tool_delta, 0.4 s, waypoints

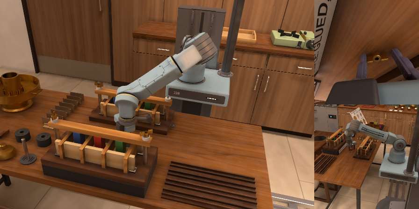R -86 691 869, 0 100 0, -57 0 82, 53. Base. Camera 704, 3 51 86, 100 -5 0

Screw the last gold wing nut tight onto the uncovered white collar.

R500500500501500501477 B500500500
